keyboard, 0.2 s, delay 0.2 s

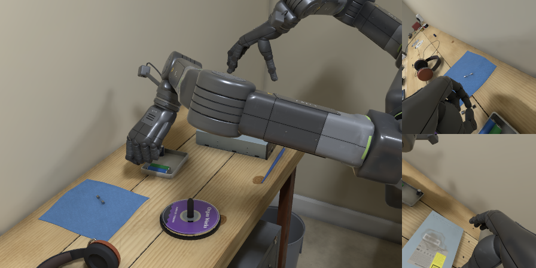R 134 484 1237, 0 100 0, -89 0 46, 96, tips 15 -12 123, 21 106 124, 4 106 125, -13 107 122, -28 104 102. L -118 614 1008, 0 100 8, 67 -6 74, 0, tips 18 -38 106, 20 -53 108, 6 -44 65, -10 -42 57, -22 -41 52. Camera 664, 0 47 88, 100 -1 0

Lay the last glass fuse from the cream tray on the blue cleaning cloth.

L> a20 s38 e5 j1 index 0 1 -1
